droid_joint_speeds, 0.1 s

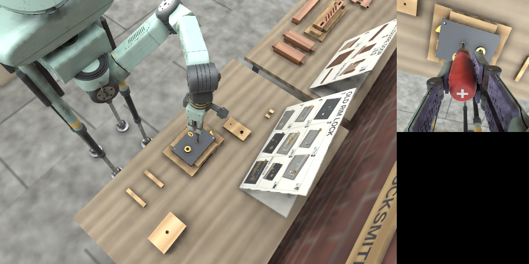R joints -74 116 66 107 57 103 -56, 617 90 190, -2 0 -100, 25 -97 -1, 26. Torso joints 597. Base. Camera 847 -228 930, -26 36 -90, 78 63 3

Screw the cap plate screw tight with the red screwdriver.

[-0.03, -0.01, 0.00, -0.07, -0.07, -0.02, -2.03, 1.00, -0.012, 0.000, 0.000, 0.00]
